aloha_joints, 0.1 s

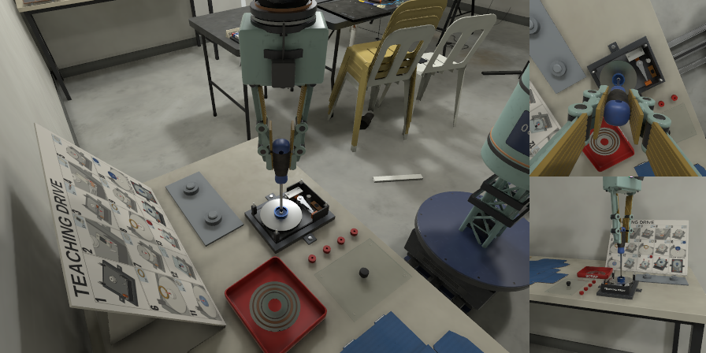R joints 12 46 82 0 52 -67, 907 -180 983, 0 0 -100, -82 57 0, 30. Torso joints 130. Base. Camera 1180 197 1360, -39 -62 -68, -84 55 -3
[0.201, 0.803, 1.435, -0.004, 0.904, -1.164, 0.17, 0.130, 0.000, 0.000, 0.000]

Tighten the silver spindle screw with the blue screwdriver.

[0.202, 0.806, 1.436, -0.003, 0.903, -0.800, 0.12, 0.130, 0.000, 0.000, 0.000]
